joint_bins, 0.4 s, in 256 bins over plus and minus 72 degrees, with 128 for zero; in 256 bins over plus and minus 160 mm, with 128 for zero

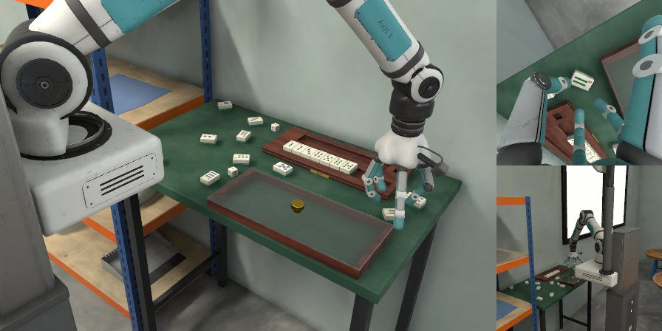R joints 30 52 85 1 43 -135, 588 -304 53, 1 1 -100, -24 97 0, 52, tips 0 -34 147, 113 -37 129, 20 28 147, -20 27 147, -109 -35 132. Torso joints 697. Base. Camera -209 -632 612, 63 58 -52, 68 -73 1

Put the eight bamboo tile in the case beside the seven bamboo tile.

129 130 127 127 127 113 83 128 128 128 128 128 128 128 128 128 128 128 128 128 128 127 128 128 128 128
